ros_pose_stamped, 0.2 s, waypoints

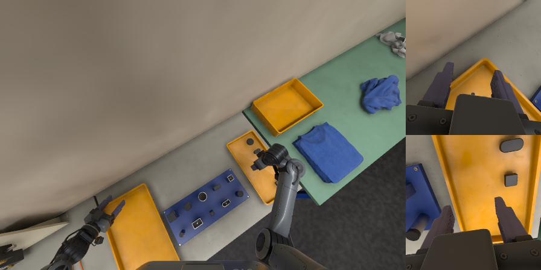R 373 -294 139, -1 1 -100, 52 -86 -1, 64. L 194 406 170, 75 -25 -62, -31 -95 0, 59. Base. Head 0 69. Camera 216 0 971, 36 0 -93, 0 -100 0
right_pose: {position: {x: 0.3727, y: -0.2944, z: 0.1386}, orientation: {x: -0.963, y: -0.269, z: 0.002, w: 0.004}}
right_gripper: {position: 0.0636}
left_pose: {position: {x: 0.1938, y: 0.4057, z: 0.1705}, orientation: {x: 0.888, y: -0.142, z: 0.432, w: 0.070}}
left_gripper: {position: 0.0587}
base: {forward: 0.0000, left: 0.0000, turn_left: 0.000}
head: {pan: -0.001, tilt: 1.201}

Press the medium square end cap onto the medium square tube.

right_pose: {position: {x: 0.3950, y: -0.3344, z: 0.1257}, orientation: {x: -0.963, y: -0.268, z: 0.001, w: 0.001}}
left_pose: {position: {x: 0.1938, y: 0.4054, z: 0.1704}, orientation: {x: 0.888, y: -0.142, z: 0.432, w: 0.070}}
base: {forward: -0.0001, left: 0.0001, turn_left: 0.000}
